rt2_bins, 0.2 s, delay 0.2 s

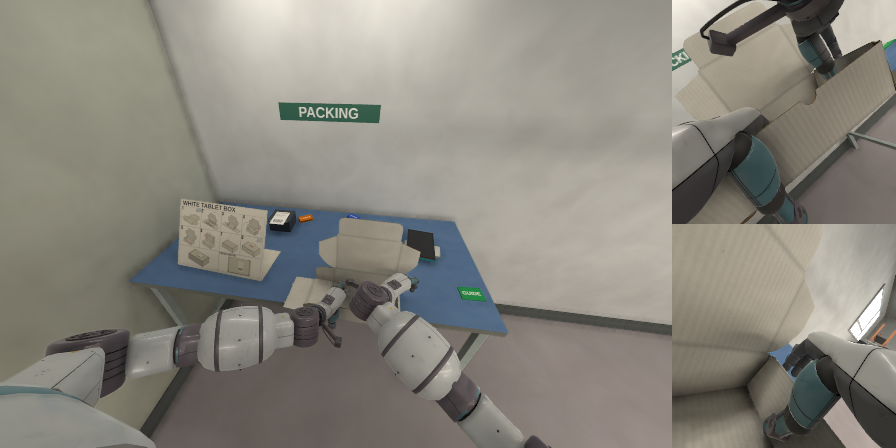R 696 -49 856, 34 -23 -91, 70 -59 40, 82, tips 25 7 154, 29 109 155, 6 109 155. L 625 158 792, 39 -6 -92, -91 14 -39, 116, tips 23 8 151, 30 -126 155, 6 -130 155. Base. Head 17 36. Camera 128 27 1551, 78 23 -58, 29 -96 0

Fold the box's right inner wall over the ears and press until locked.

0 128 136 132 128 128 128 116 128 128 128 128 128 128 128 128 128 128 128 128 127 130 126 39 128 128 128 128 128 128 128 128 128 128 128 128 128 128
